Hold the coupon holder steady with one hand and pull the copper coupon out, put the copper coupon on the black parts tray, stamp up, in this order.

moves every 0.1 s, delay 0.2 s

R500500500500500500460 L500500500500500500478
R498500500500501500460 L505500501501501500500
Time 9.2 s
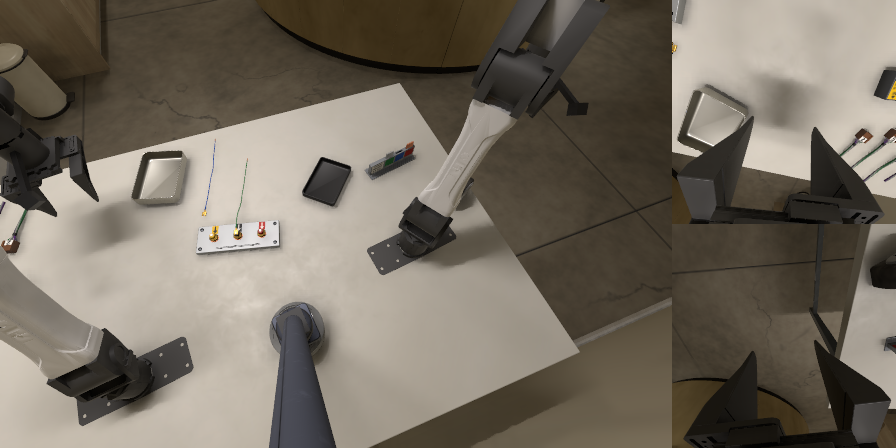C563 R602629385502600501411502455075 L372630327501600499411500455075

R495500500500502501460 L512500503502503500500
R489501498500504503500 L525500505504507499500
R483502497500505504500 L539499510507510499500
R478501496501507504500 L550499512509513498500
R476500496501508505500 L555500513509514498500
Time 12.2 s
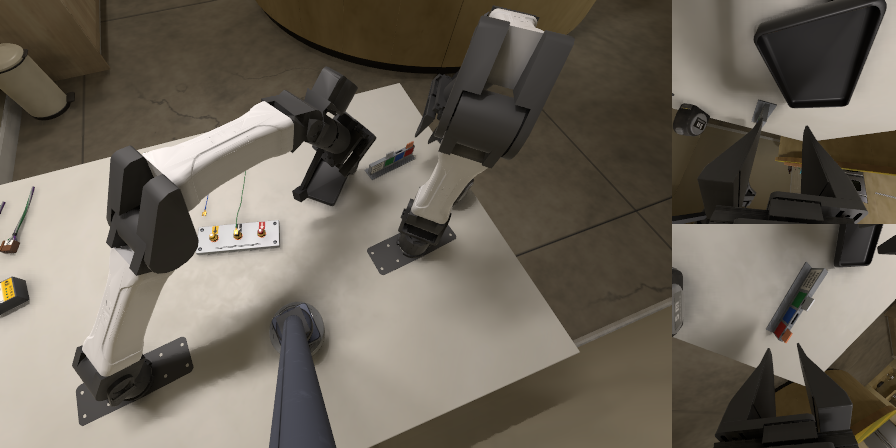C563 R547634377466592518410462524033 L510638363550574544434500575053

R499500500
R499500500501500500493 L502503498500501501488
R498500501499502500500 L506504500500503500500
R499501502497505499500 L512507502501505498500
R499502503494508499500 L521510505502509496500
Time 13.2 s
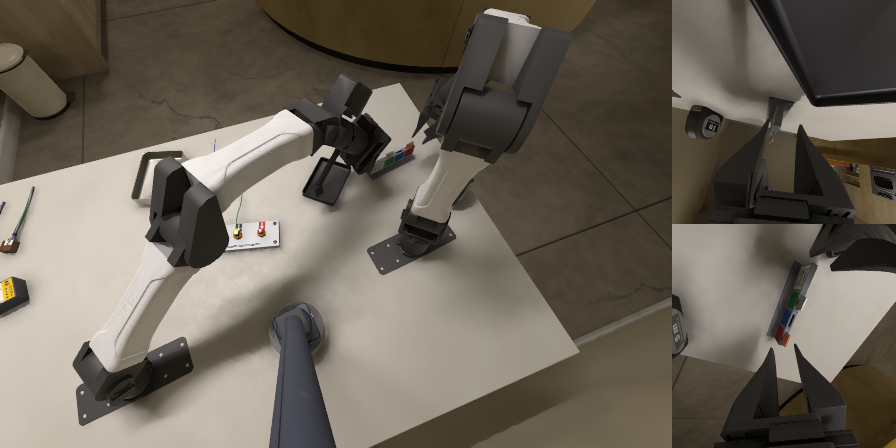C563 R545635377471595512416469545026 L523643366562568538447501585030

R498504504488515497500 L506512500
R498504504488515497500 L502510498498501501479
R498504504489515497500
R498504504489516497500
R498504504489515497500
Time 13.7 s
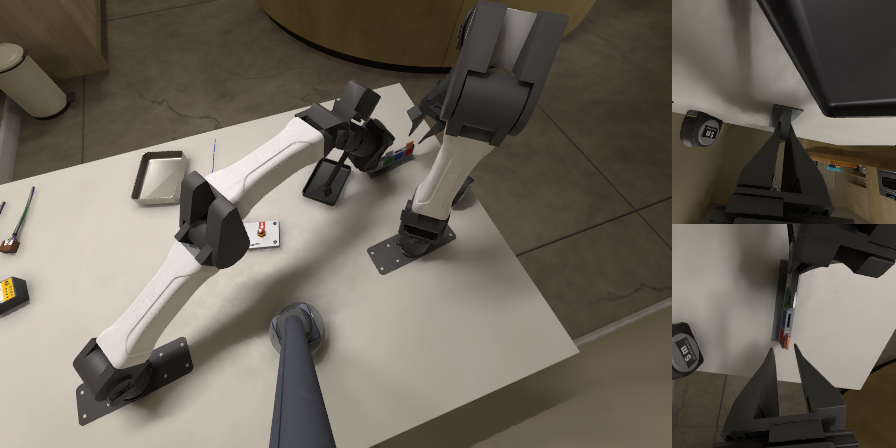C563 R544637379477597499430484569026 L527646369564568537449502586009

R497503504488515497500
R497503503489513497500
R498503502491511498500
R499502501495507499500
hold
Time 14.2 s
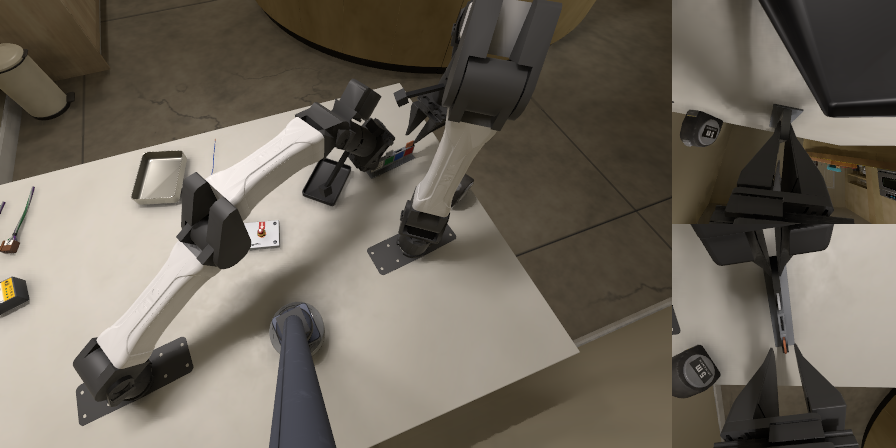C563 R543639381480597487449501586026 L528646368564568536449502586009

R500501501499500499500
R500501500
R500500500499500499493
R501504500499501499500
R502510500498502498500
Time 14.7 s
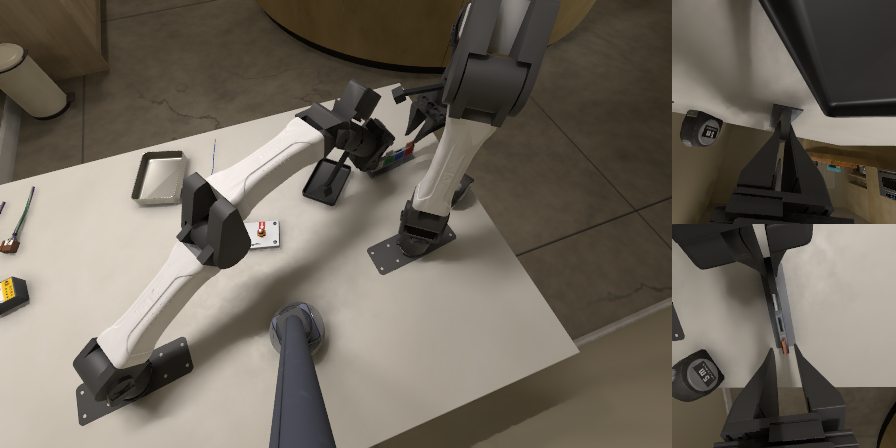C563 R543639381480597485452504588019 L528646368564568536449502586009

R501513499
R501514498
R500510499
hold
R501503500
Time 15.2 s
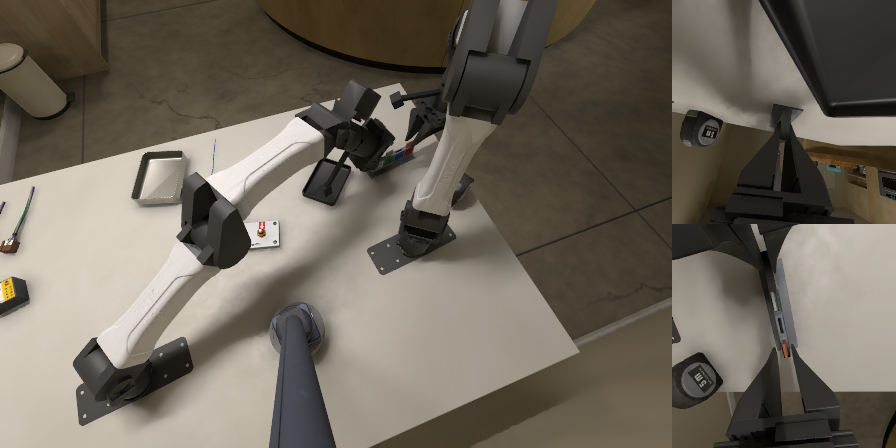C563 R543643381481597484454505588019 L528646368564568536449502586009

R501502500499500499496
hold
hold
R501502501500501500485
hold
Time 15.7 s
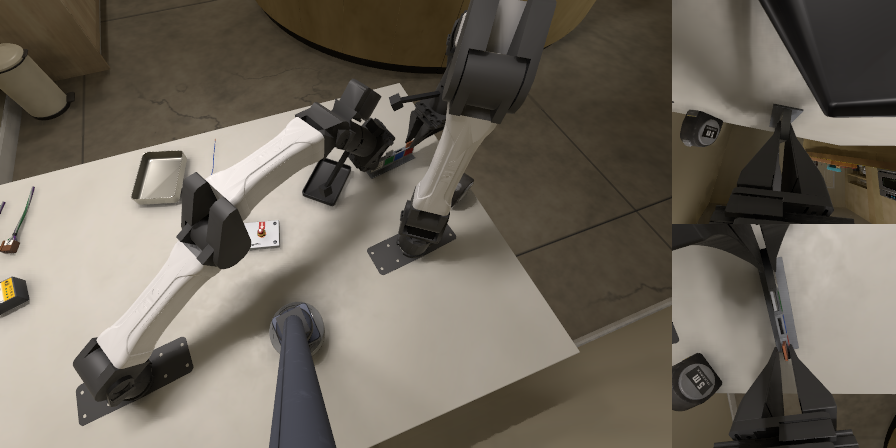C563 R543644381481597483453506588015 L528646368564568536449502586009

hold
hold
R498496501500500500500 L498512497498500503500
R497491501501500501500 L496519495497500504500
R498486501 L495520494496499504500
R498481501 L494521493
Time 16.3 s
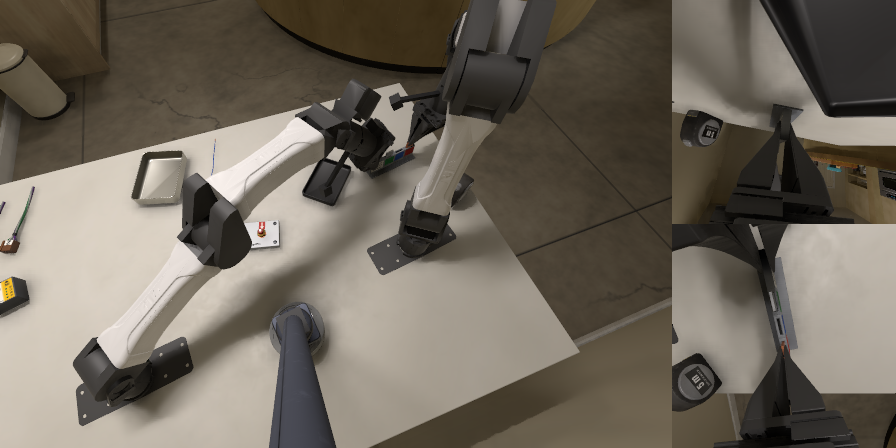C563 R543643381481597484454505588002 L528647369564568537449501586009

R498477500 L494522493495500505500
R498477499
R498479499500500501500
R498482499499500500500 L494519492
R499485499 L497512494497500503500
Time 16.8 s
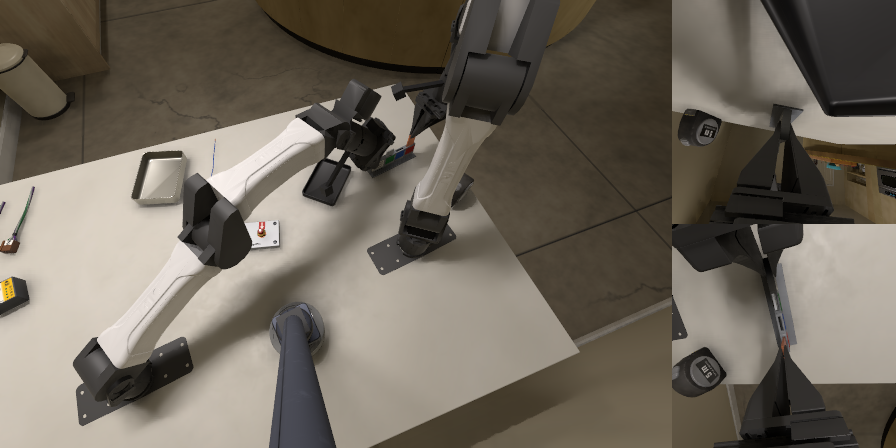C563 R544636382481597484454506589002 L528647369564567537449501586009

R500487500 L499504496499500501500
R499491500 L500504497
R500494500 L499505496
hold
L500504496
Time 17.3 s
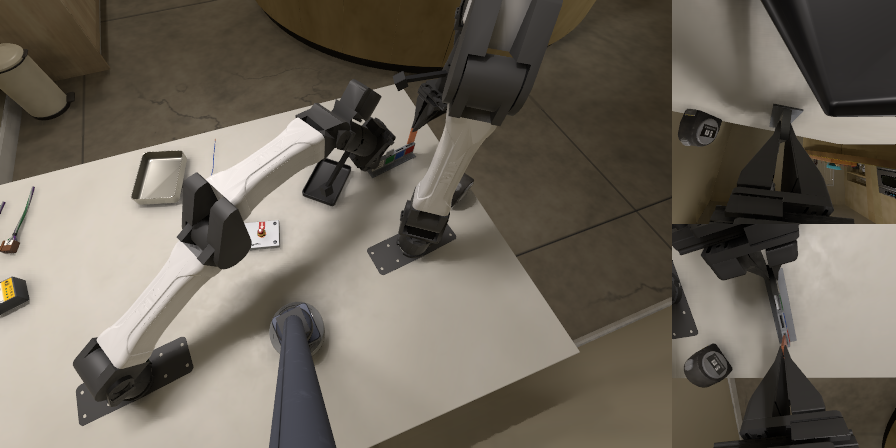C563 R543633382481597483454507588002 L528646369564567537449501586009

hold
hold
L501503497499501501529
hold
hold
hold
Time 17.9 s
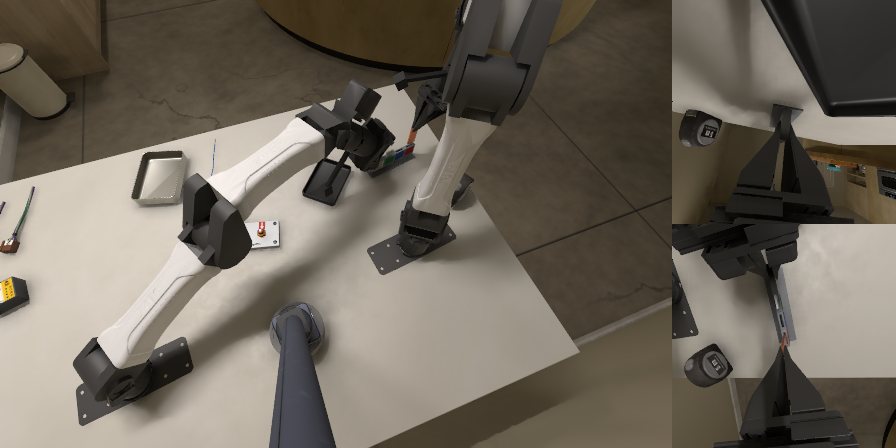C563 R543633382481597483454507588002 L528646369564568537449501586011

L500503497
R496496499501497501500 L498500496
R492495497502495503500 L495495492
R486494494503491506500 L488485489500500500500
R480494491504487508500 L481473487
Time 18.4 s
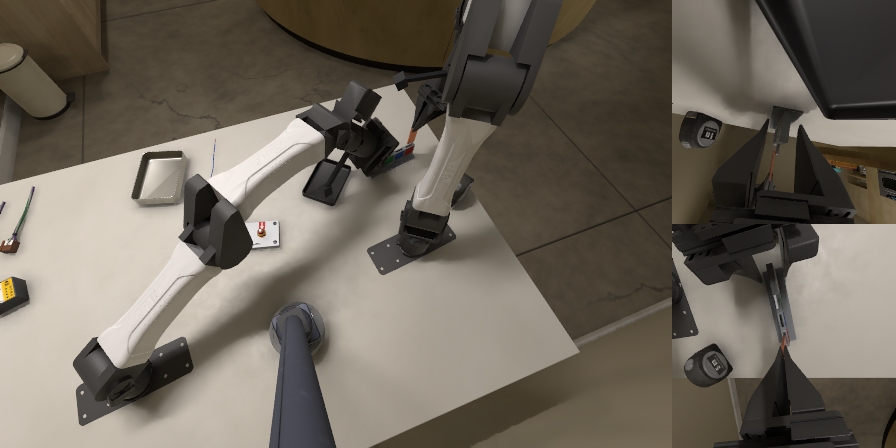C563 R543632382481597483453506588002 L527647369563568536449502586038

R475495489504483510500 L472466485503499498500
R475494488504482510500 L462468484503497497500
R475494488504483511500 L452479480501494499500
R474494488504483511500 L446488477500493500500
R474495487503483511500 L445493474499493501500
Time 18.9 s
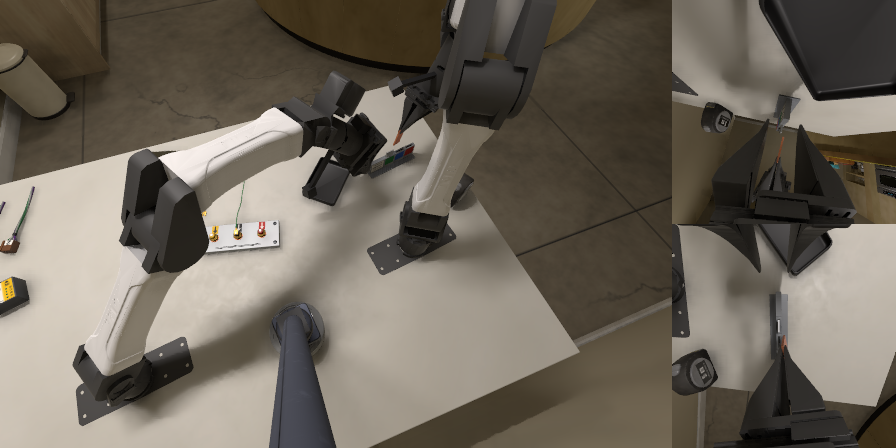C563 R534630378472595483434494575002 L516638361563568537448501585038

R475495487504482510500 L444494473499493501500
R475495487504482511500 L444492472499493500500
R475497487504482511500 L446488474500493499500
R475501488504483511500 L449486476501493499500
R475505488504482511500 L453487477501493500500
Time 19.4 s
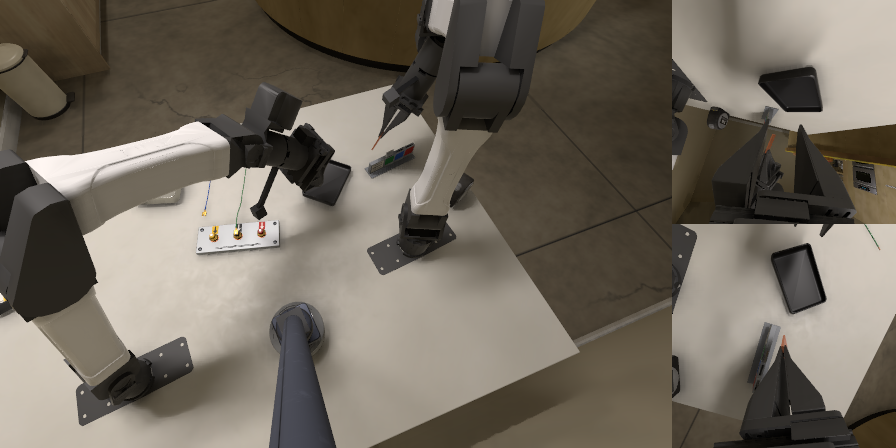C563 R522629373461590480418476552002 L489633349558569544438502578038

R475508488504482511500 L462490481500495500500
R475510489504483510500 L474494487500496500500
R475512488504483511500 L484498492
R475512488504482511500
R475512488503482511500
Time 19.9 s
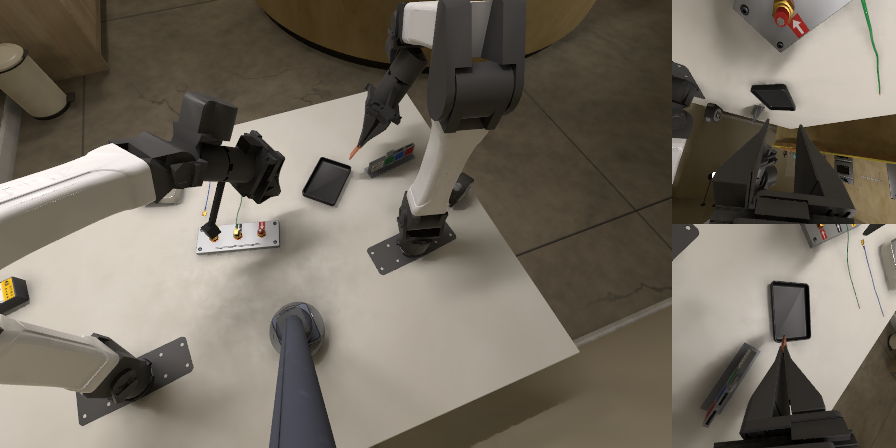C563 R510631367453584473412459524002 L469627340553568550431501572038

R474513487503482510500
R476512488503484510500
R478511490503485510500
R483509493503488508500
R488506494502491505500
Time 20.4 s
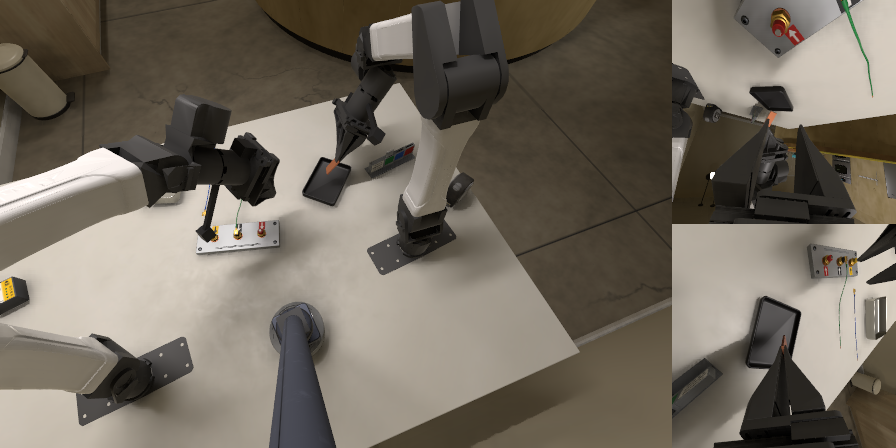C563 R497637361448577462419441492002 L468627339553568551430501572038

R493503496
R497502498
hold
hold
R499509498499499500500
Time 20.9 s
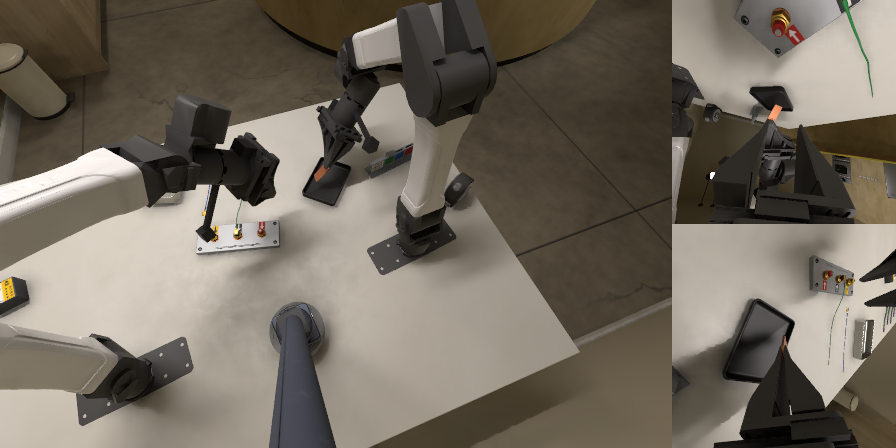C563 R494639360448575459424438483002 L468627339553568551430501572038

R499517498499499498500
R500518498
R500514499
R499508499
R499505499500499500513
R500506499
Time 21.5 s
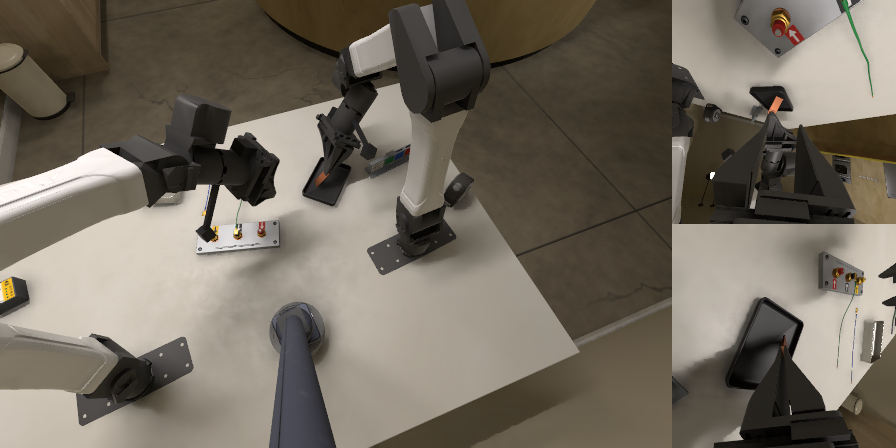C563 R494645359449575458423439483002 L468627339553568551430501572038

R500508499500500499526
R501508499
R501507499500500500515
R500506499
R500505499
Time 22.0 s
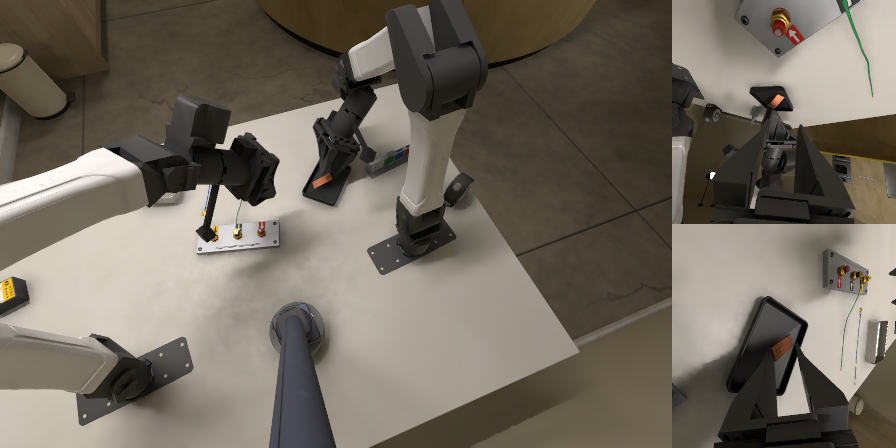C563 R494648359450576458423439483030 L468627339553568551430501572038

R500504499
hold
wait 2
R502502501
R504501501
R508497502
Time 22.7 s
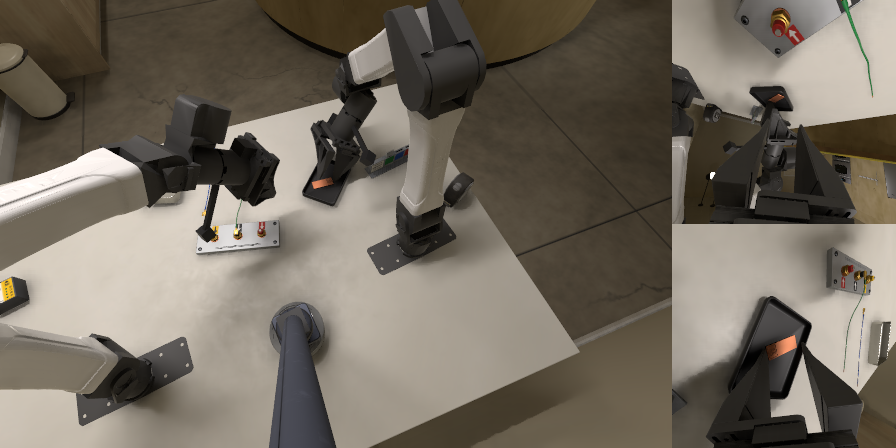C563 R494649359450576458423439483045 L468627339553568551430501572038

R511492502
R511482503
R510471504
R510460505
R511456504
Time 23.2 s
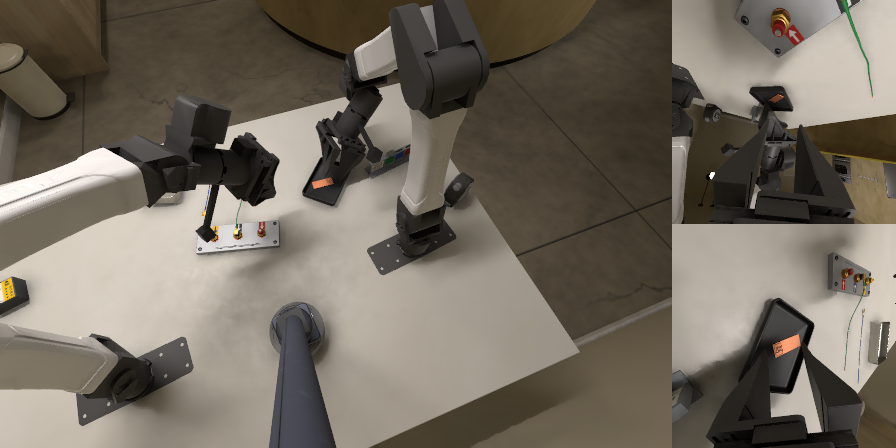C563 R498645360450575457423439483045 L468627339553568551430501572038

R510461503
R508470502
R505482501
hold
hold
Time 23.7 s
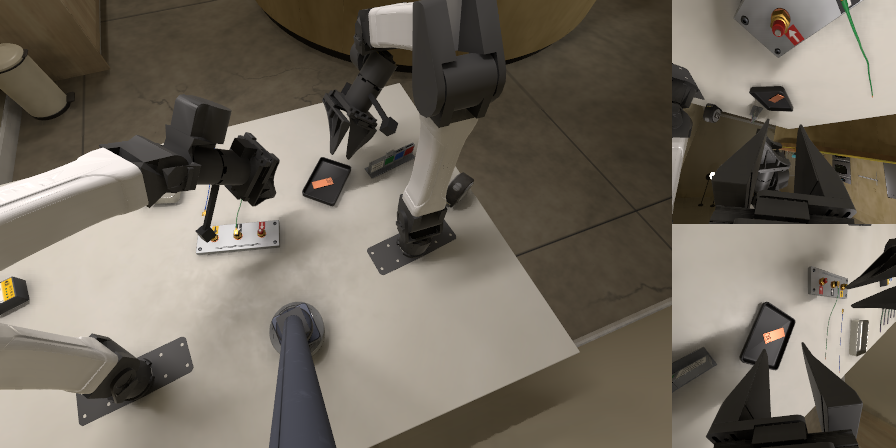C563 R502628361450575458423439483045 L468627339553568551430501572038

hold
hold
hold
hold
hold
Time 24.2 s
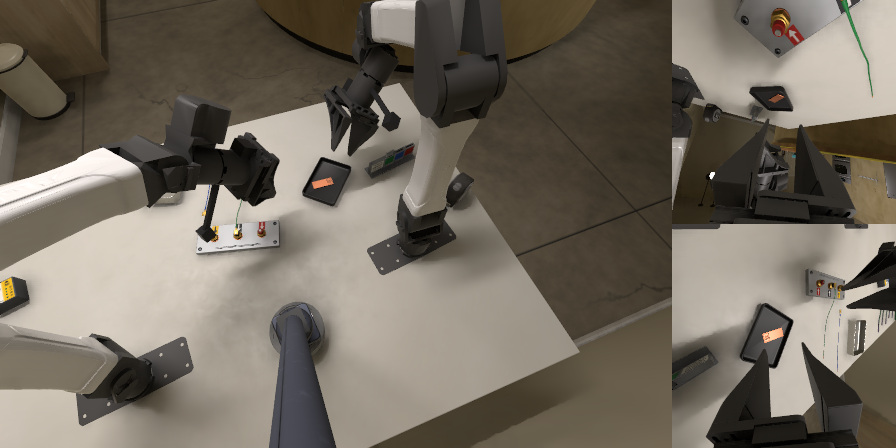C563 R502627361450575457423439483045 L468627339553568551430501572038

hold
hold
hold
hold
hold
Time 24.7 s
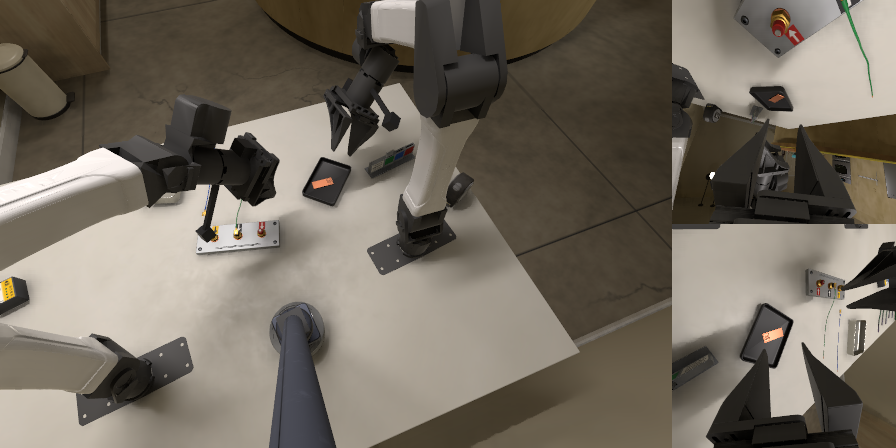C563 R502627361450575457423439483045 L468627339553568551430501572038

done
